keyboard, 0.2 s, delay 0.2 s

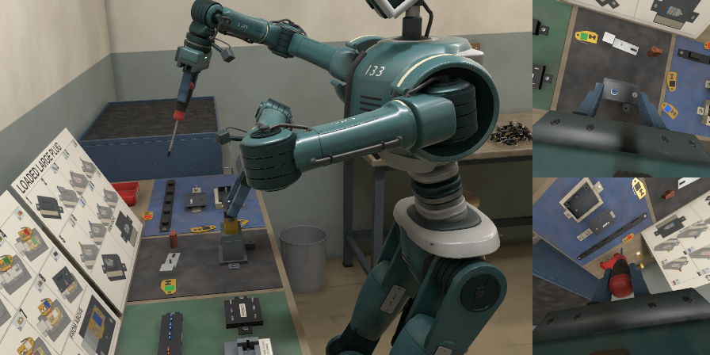R -211 246 1418, -34 94 2, -20 -5 -98, 29. L -89 435 1140, -45 89 -5, -11 0 99, 60. Base. Camera 554, -1 31 95, 100 4 0

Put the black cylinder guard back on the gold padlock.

R> x29 L> f1 x10
